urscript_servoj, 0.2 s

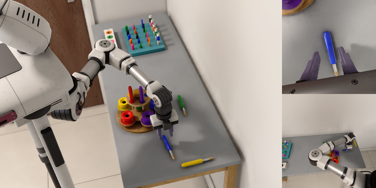R joints -42 91 101 127 96 80 -158, 591 -138 55, 0 -1 -100, 95 -30 0, 40. Torso joints 620. Base. Camera -19 -1097 1334, 35 66 -67, 83 -54 -10
servoj([-0.7334, 1.5874, 1.7608, 2.2251, 1.6697, 1.4006, -2.7642])
rq_move(163)
set_torso([0.620])
set_base([0.000, 0.000, 0.0000])

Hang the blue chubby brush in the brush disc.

servoj([-0.7278, 1.5681, 1.7974, 2.2117, 1.7056, 1.3819, -2.7618])
set_base([0.000, 0.000, -0.0001])
